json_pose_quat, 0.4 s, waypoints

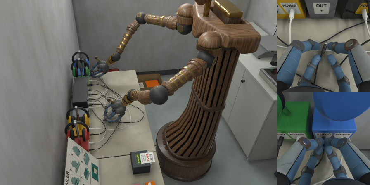R 858 -383 53, 80 1 -60, -42 -71 -57, 5, tips 0 -12 180, 13 0 179, 0 13 179, -13 -1 179. L 749 183 37, 69 1 -72, 51 -70 49, 34, tips 0 27 179, 27 0 179, 0 -27 179, -27 0 179. Base. Camera 723 1540 1381, -12 -77 -63, -99 15 1
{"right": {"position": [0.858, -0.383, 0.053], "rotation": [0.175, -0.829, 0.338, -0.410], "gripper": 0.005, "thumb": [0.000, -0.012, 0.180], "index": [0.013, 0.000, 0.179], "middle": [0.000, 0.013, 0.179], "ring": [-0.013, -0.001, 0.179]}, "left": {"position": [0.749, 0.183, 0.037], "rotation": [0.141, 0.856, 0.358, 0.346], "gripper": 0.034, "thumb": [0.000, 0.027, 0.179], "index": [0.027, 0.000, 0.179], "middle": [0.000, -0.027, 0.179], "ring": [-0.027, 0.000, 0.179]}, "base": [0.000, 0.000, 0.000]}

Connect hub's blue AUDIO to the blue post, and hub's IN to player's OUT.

{"right": {"position": [0.869, -0.385, 0.054], "rotation": [0.176, -0.825, 0.337, -0.418], "gripper": 0.000, "thumb": [0.000, -0.012, 0.179], "index": [0.012, 0.000, 0.179], "middle": [-0.019, -0.022, 0.152], "ring": [0.025, 0.018, 0.148]}, "left": {"position": [0.755, 0.185, 0.033], "rotation": [0.160, 0.873, 0.313, 0.337], "gripper": 0.025, "thumb": [0.000, 0.022, 0.179], "index": [0.022, 0.000, 0.179], "middle": [0.000, -0.022, 0.179], "ring": [-0.022, 0.000, 0.179]}}
